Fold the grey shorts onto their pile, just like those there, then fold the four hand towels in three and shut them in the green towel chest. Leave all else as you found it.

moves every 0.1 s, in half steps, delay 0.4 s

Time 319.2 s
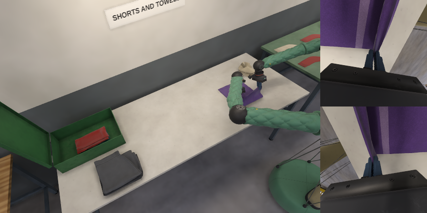C547 R679804562519592464457540581003e792722586 L629808535519592465543460419006e592725434

R490528527480500490500 L491520519481500491500
R488528526480500490500 L491518519480502490500
R488526526483500490500 L491518523480502490500
R488522531484500491500 L487520528483500493500
R486518532486500492500 L486516529486500495500e538520577
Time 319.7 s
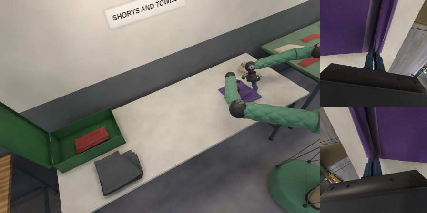C547 R675813569527581448462559572003e782734582 L626814541528581449538442428006e597730448

R490508525491498496500e434530462 L488508523491500496500e534502569
R496502512498498499510 L494500515497500500503e525498550
R499494504500500500506 L498494506e518500533
R506494499500500500513 L502494497502502501510
R505494496 L504492495
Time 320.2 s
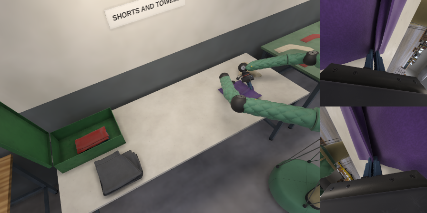C547 R670819577533571437467571563003e772743577 L623820548534571438533429437006e602734461

R505496496501500498510 L504494495500500500508
R504494495 L504492495
R502492497502500501500 L504492498
R501490506503500502500 L501488506502500501500
R494484518505500504504 L494484518505500504505
